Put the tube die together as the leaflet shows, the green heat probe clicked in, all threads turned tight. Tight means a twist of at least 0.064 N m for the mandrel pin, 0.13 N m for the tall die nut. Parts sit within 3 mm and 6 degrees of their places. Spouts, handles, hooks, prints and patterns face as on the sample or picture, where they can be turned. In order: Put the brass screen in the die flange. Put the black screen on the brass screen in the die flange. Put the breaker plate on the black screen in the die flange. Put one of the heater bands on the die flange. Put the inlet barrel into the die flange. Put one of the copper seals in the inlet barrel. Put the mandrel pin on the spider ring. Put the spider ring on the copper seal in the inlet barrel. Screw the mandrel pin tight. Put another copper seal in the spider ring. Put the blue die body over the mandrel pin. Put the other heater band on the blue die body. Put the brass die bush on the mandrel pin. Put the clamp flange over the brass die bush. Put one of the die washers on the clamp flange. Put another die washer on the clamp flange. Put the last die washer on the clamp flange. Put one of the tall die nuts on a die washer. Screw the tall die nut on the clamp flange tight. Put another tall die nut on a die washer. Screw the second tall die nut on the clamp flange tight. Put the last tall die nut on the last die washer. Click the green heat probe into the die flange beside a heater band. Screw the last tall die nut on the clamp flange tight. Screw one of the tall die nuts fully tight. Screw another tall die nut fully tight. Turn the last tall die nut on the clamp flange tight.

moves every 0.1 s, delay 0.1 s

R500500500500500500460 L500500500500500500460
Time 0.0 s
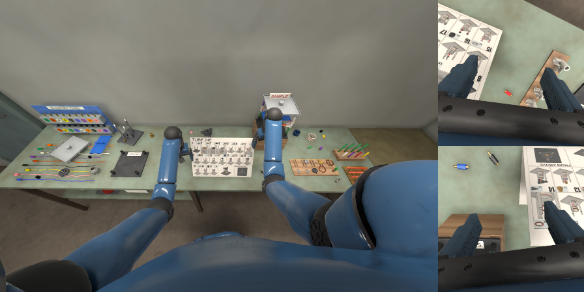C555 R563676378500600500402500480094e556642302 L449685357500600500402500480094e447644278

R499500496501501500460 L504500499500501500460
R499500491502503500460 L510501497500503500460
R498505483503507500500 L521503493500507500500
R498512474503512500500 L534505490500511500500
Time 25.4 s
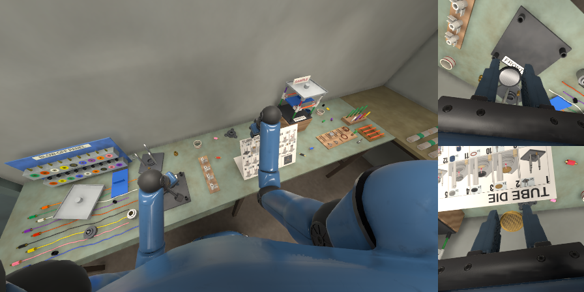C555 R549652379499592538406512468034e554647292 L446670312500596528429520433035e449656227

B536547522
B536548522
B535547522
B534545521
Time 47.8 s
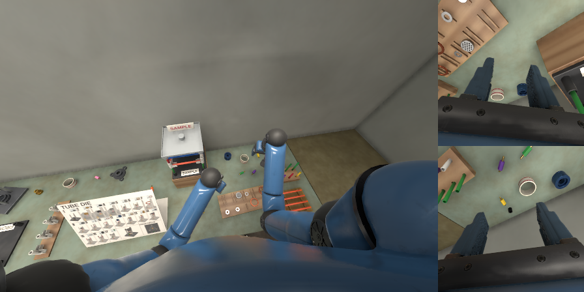C555 R558667357501596528402496517072e553654274 L500687320508597523421492560051e454655243

R508499504 L536537499493508503500
L535537499493508502500
L532534499493508502500
L529531499494507501500
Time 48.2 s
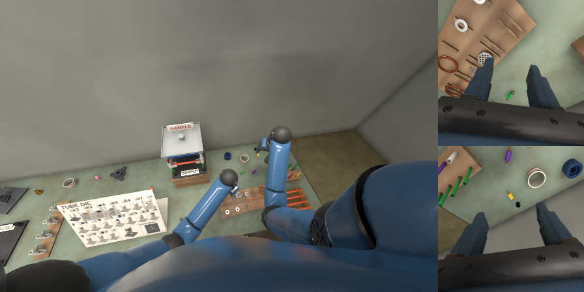C555 R563667360503596529402496521072e554654276 L516704320505599511429495570051e462653252

L522522499495504500500
L513513500497502500500
L506505500
L501501499500501500500
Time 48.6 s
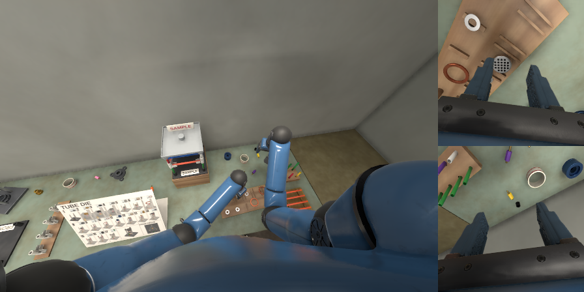C555 R563667360503596529402496521072e554654276 L525714319503600503434500575051e470649258

hold
hold
hold
hold
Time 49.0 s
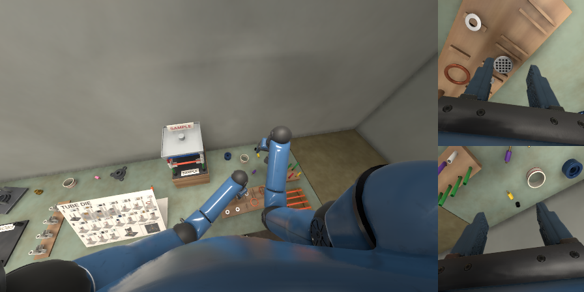C555 R563667360503596529402496521072e554654276 L526715319503600503435500576051e470649259

L501501500500505500500
L502503500500512500500
L503504500500520500500
L504505501500526500500
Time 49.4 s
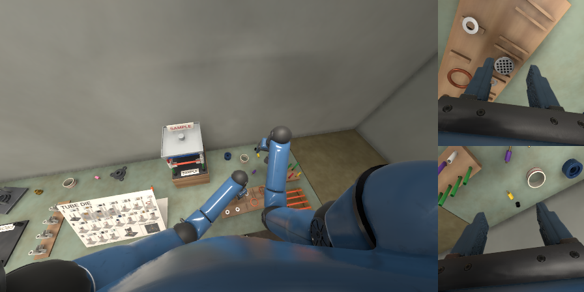C555 R563667360503596529402496521072e554654276 L526716319504600503445500583051e470649259

L504507501500530500500
L504507501500530500500
L504508500500529500500
L504509500500527500500
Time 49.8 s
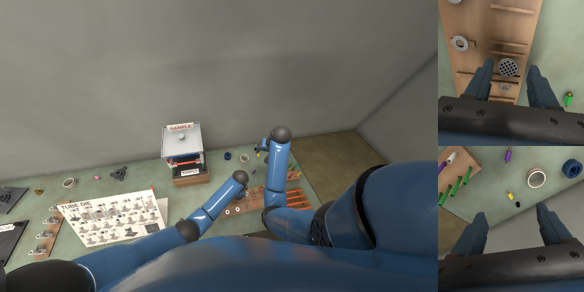C555 R563667360503596529402496521072e554654276 L528719320504600501486500599051e472648261

L502511500500517500500
L501511500500506499473
L500507500
hold
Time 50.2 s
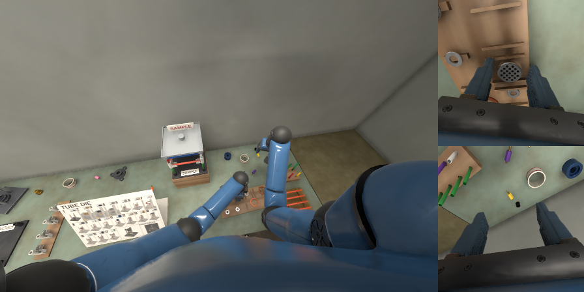C555 R563667360503596529402496521072e554654276 L529723320505600499507500600048e474647262

hold
hold
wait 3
R498504502499500500500 L500493500
R496510506498499500500 L499484501
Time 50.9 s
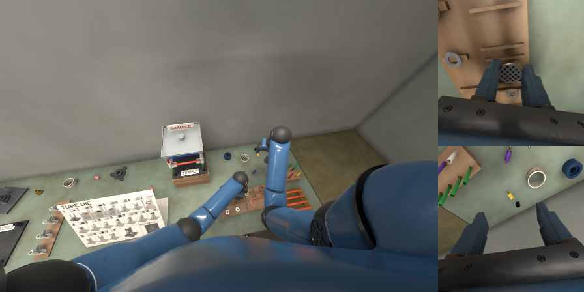C555 R563667360503596529402496521072e554654276 L529724320505600499507500600035e474647262

R493520511497498500500 L497471506502497500500
R489529515496497500500 L494460512504493499500
R487535518495497500500 L491454519506489497500
R486538520494497500500 L488452524507486497500
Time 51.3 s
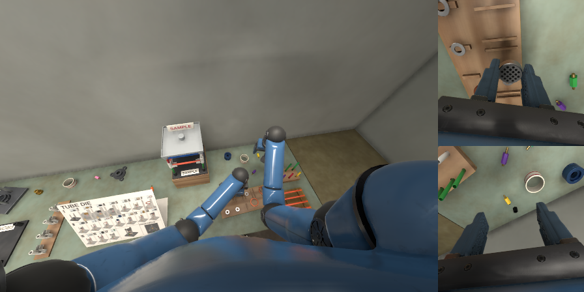C555 R559676364502597524402497519072e554653278 L528712322506600503502497600035e471648261

R485540520494496500500 L487452526507485497500
R485540521494496500500 L487452526507485496500
R485540521494496500500 L487452526507485495500
R486539520495496500500 L486452526507485495500
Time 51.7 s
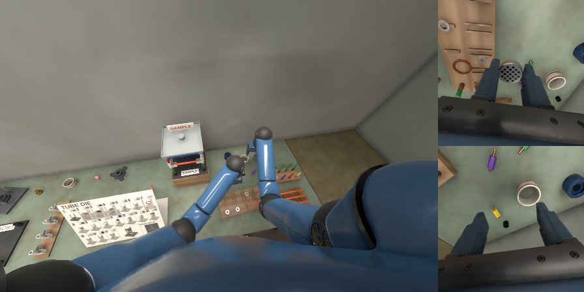C555 R553693373501599515401499513072e552650286 L522690333510598516480487597035e469648262

R486536518495496500500 L486452525507485495500
R488531516496497500500 L485451524507485494500
R491521512497498501500 L484452524507485494500
R495512507 L484452524506485494500
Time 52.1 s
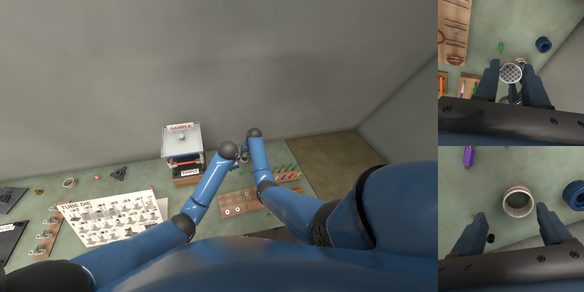C555 R547710381501600506400500508072e550645298 L516669344513595529456479588035e469647267

R498505503 L483452524506485493500
R500502500500500500500 L481452523507485493500
L479453522507485492500
R500499500 L477453522506485492500
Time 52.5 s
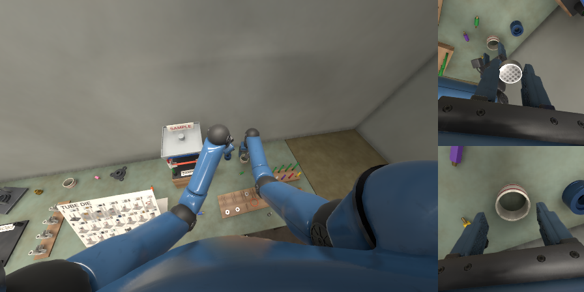C555 R546713383500600505400500507072e550643301 L508648355514590541435477573035e469643274

L474455522506485492500
L471457521506485491500
L467461519506485491500
L464465517505484491500
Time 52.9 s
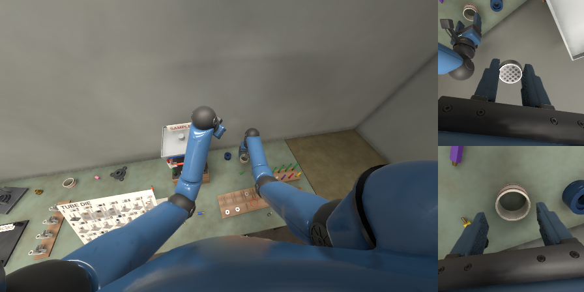C555 R546713383500600505400500507072e550643301 L496628364515584553418481554035e467638284

L460470514504484490500
L456475512504484490500
L452481511503484491500
L449486510502484491500
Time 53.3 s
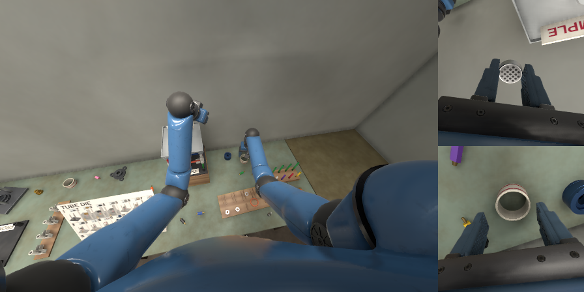C555 R546713383500600505400500507072e550643301 L479614371513578562405491531035e460634290

L447490507501484490500
L445494505501484490500
L445498503500485491500
L445502500498485491500
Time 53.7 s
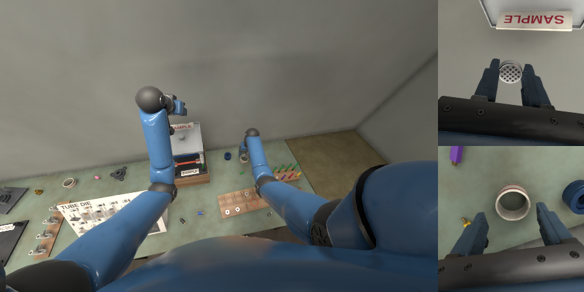C555 R546713383500600505400500507072e550643301 L455610374509575566400506507035e449633293

L445507498497485491500
L446512497496485492500
L449519496494485492500
L454525494492485492500
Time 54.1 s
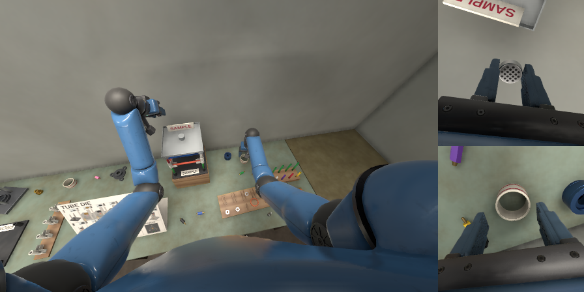C555 R546713383500600505400500507072e550643301 L431613374504577564403519484035e436634292

L460531492491485492500
L466535490490486493500
L473538490489487494500
L478540490488487494500
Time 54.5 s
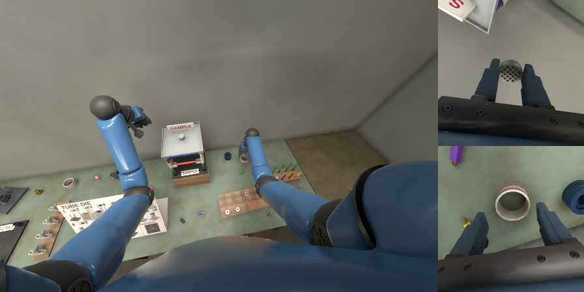C555 R546713383500600505400500507072e550643301 L413626370501584554412527460035e429636287

L482542489487487495500
L485542488487487495500
L488541488487487496500
L490539488486487497500
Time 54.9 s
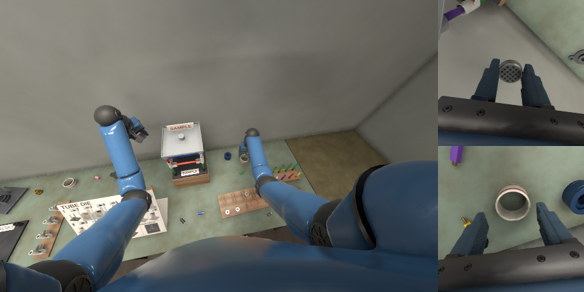C555 R546713383500600505400500507072e550643301 L404645366500593537425524438035e427638284

L492539487486487497500
L493538488487487497500
L494537488487487498500
L495534488487488499500
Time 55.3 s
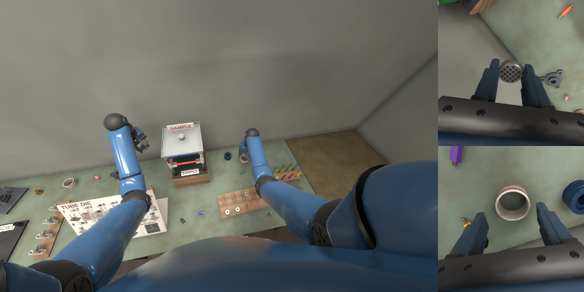C555 R546713383500600505400500507072e550643301 L400663360500599516440513421035e427638283

L496526490490490499500
L498517494494493500500
L499508497497496500500
hold
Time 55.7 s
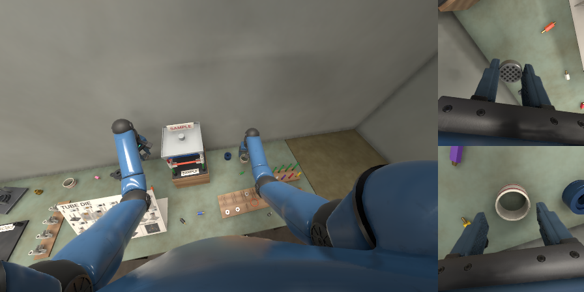C555 R546713383500600505400500507072e550643301 L399675356500600501453501412035e427638284

hold
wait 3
R500499499
hold
hold
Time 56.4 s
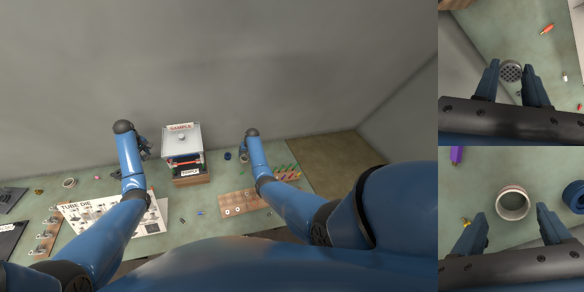C555 R546713383500600505400500507072e550643301 L398676356500600500454500411035e426638284

hold
R499504499
R498509497
R497513497
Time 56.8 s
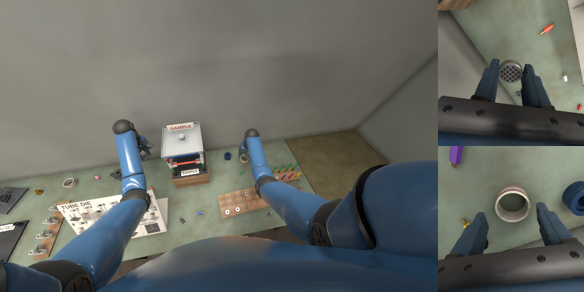C555 R545714383500600505400500507072e550643301 L398676356500600500454500411035e426638284

R498516498
R499515499
R500510499
R500505499
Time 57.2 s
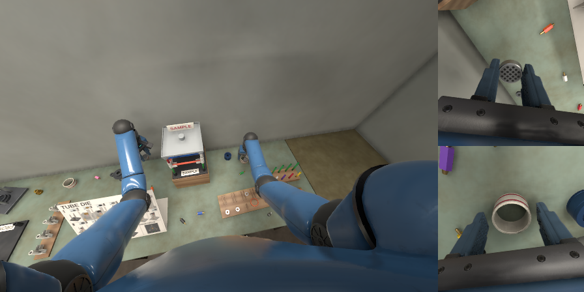C555 R545721382500600505400500507072e549643302 L398676356500600500454500411035e426638284

hold
hold
R500499500500500500473
hold
hold
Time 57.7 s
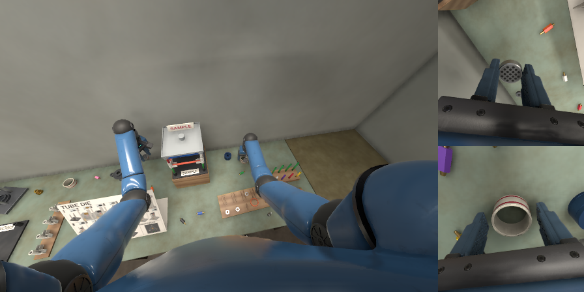C555 R545722382500600505400500507072e549642302 L398676356500600500454500411035e426638284

hold
hold
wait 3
R500494500
R500486499500499500500
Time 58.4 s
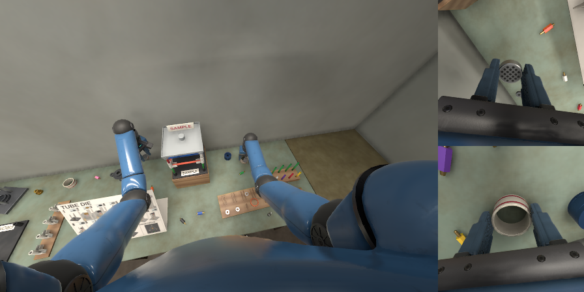C555 R545722382500600505400500507057e549642302 L398676356500600500454500411035e426638284

R500476494500498500500
R499469486501496500500 L500499499
R498467474501492500500
R497469463501489499500
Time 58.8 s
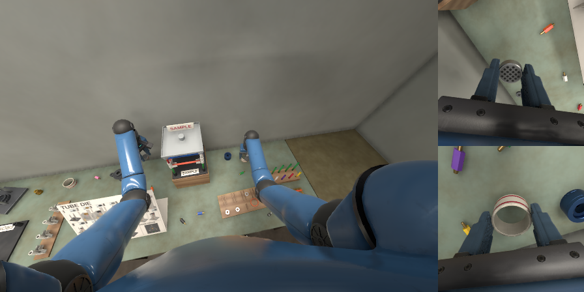C555 R545712379500600506400500504057e550646296 L398676356500600500454500411035e426638284

R496473457501489499500
R496477454500489500500
R497480453500488500500
R497481453500488499500
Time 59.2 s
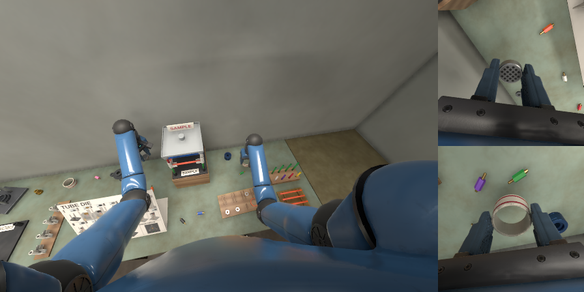C555 R543700362500600508401501488057e550653279 L398675356500600500454500411035e426638284

R496482453500489499500
R496482453500489500500
R497483457500489500500
R497485462500491500500
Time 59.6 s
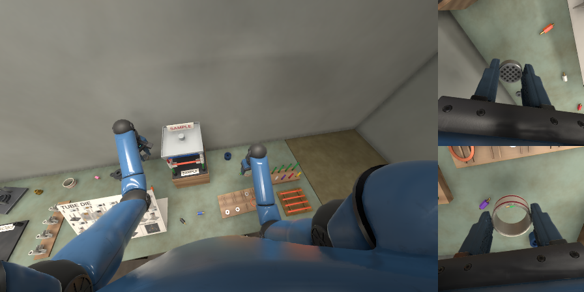C555 R542691341499600509404502471057e551656260 L398676356500600500454500411035e426638284

R498489472500493500500
R499493482500496499500
R499497492500498499500
hold
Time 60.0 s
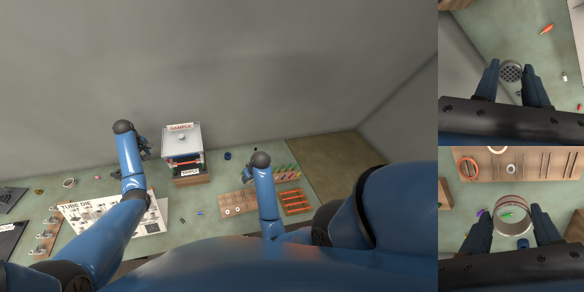C555 R541686329499600509408503461057e553656250 L398675356500600500454500411035e426638284

hold
hold
hold
B499503500
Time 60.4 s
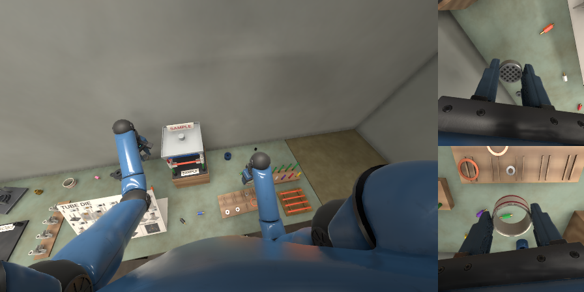C555 R541686328499600509408503460057e553656249 L398676356500600500454500411035e426638284

B497507500
B496512500
R498499499500500500500 B495517500
B493522500
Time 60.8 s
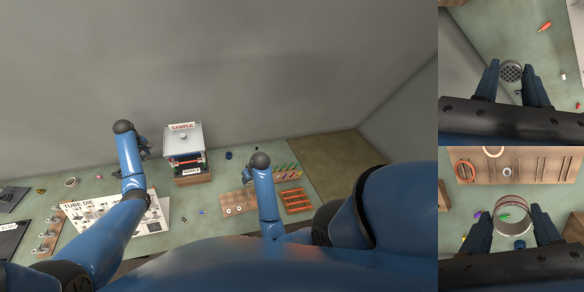C555 R541686328499600509408502460057e553656249 L398675356500600500454500411035e426638284

B491526500
B490529500
B489533500
R500499499 B488537500
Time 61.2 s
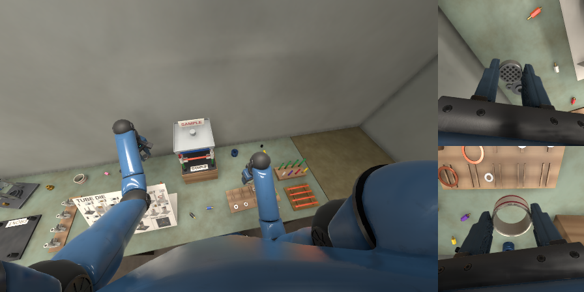C555 R541686328499600509408502460057e554656250 L398676356500600500454500411035e428638285

B487540500
R499499499 B486542500
B485545500
B484548500
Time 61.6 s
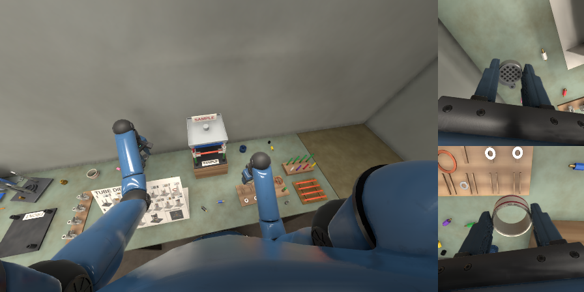C555 R541686328499600509408502460057e555656250 L398676356500600500454500411035e429638285

B483549500
B483550500
B483551500
B483552500
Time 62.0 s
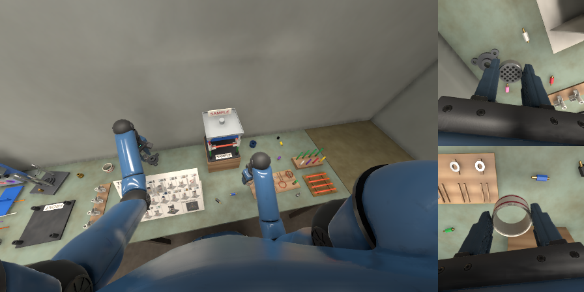C555 R541686329499600509408502460057e555656251 L398675356500600500454500411035e429638286

B483551500
B483550500
B484550500
B484548500
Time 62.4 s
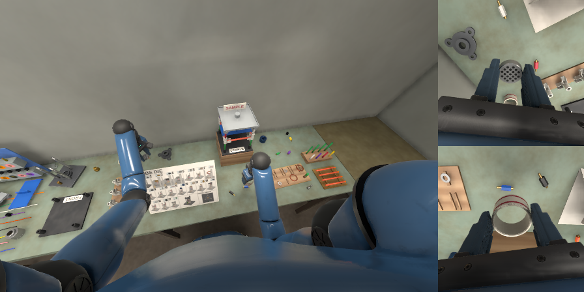C555 R541686328499600509408503460057e556656251 L399676356500600500454500411035e429638285

B485546500
B485544500
B486542500
B487538500
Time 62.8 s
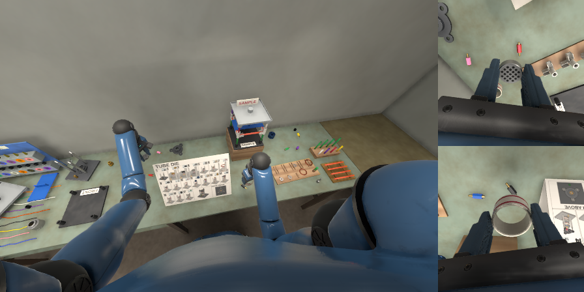C555 R541686328499600509408503460057e555656251 L399676356500600500454500411035e429638285

B489534500
B490531500
B491527500
B492523500
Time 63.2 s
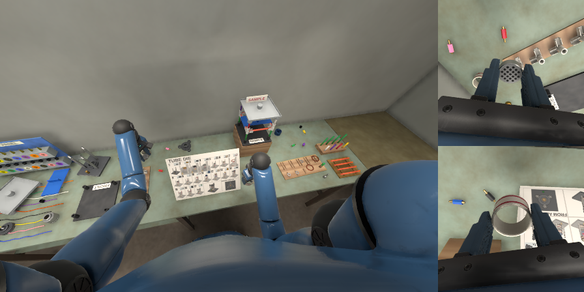C555 R541686329499600509408503460057e555656250 L399676356500600500454500411035e428638285

B494518500
B496514500
B497509500
B498504500
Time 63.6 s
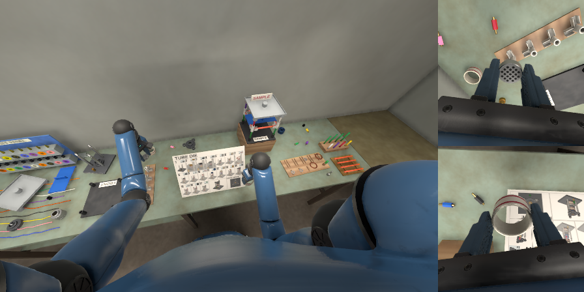C555 R541686329499600509408503460057e554656250 L399676356500600500454500411035e427638285

B500503499
B501507498
B501514496
B500521494
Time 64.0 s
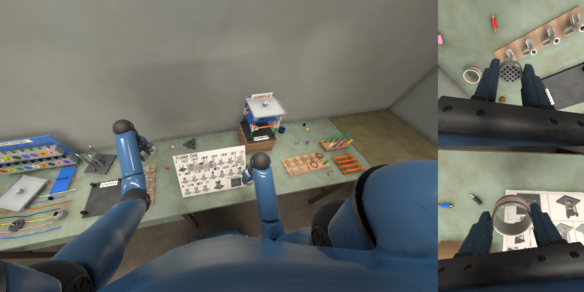C555 R540686328498600509408502460057e552656249 L398675356500600500454500411035e426638284

B500528492
B501534490
B502540488
B502544487
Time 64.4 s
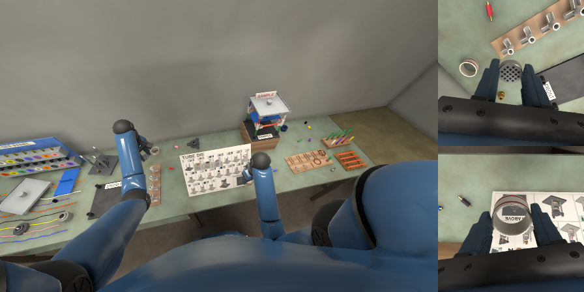C555 R541686329499600509408502460057e555656250 L398675356500600500454500411035e428638284

B501548486
B502551484
B502554483
B502557483
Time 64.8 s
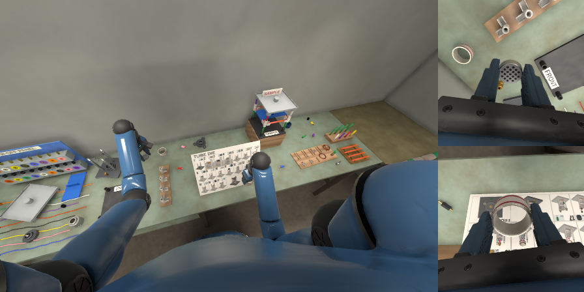C555 R541686328499600509408502460057e555656250 L398675356500600500454500411035e428638284

B502559483
B503561482
B503561482
B503560482
